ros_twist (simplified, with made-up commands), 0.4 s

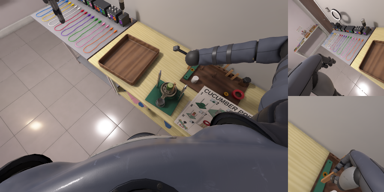R 531 -409 156, 13 -14 -98, 62 -76 19, 0, tips 15 39 124, 16 56 125, 7 45 63, -10 42 56, -22 41 51. L 560 170 524, 0 0 -100, -97 -26 0, 96, tips 15 12 123, 21 -106 124, 4 -106 125, -13 -107 122, -28 -104 102. Base. Head -12 66. Camera 108 -13 753, 40 -8 -91, -21 -98 0

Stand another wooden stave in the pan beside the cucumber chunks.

right_twist: {linear: {x: -0.121, y: 0.190, z: 0.027}, angular: {x: 0.02, y: 0.01, z: 0.03}}
right_gripper: {position: 0.000}
right_thumb: {thumb_x: 0.000, thumb_y: 0.000, thumb_z: 0.000}
right_index: {index_x: 0.000, index_y: 0.000, index_z: 0.000}
right_middle: {middle_x: 0.000, middle_y: 0.000, middle_z: 0.000}
right_ring: {ring_x: 0.000, ring_y: 0.000, ring_z: 0.000}
right_little: {little_x: 0.000, little_y: 0.000, little_z: 0.000}
left_twist: {linear: {x: 0.000, y: 0.000, z: 0.000}, angular: {x: 0.00, y: 0.00, z: 0.00}}
left_gripper: {position: 0.096}
left_thumb: {thumb_x: 0.000, thumb_y: 0.000, thumb_z: 0.000}
left_index: {index_x: 0.000, index_y: 0.000, index_z: 0.000}
left_middle: {middle_x: 0.000, middle_y: 0.000, middle_z: 0.000}
left_ring: {ring_x: 0.000, ring_y: 0.000, ring_z: 0.000}
left_little: {little_x: 0.000, little_y: 0.000, little_z: 0.000}
cmd_vel: {linear: {x: 0.000, y: 0.000}, angular: {z: 0.000}}
head: {pan: 0.00, tilt: 0.00}
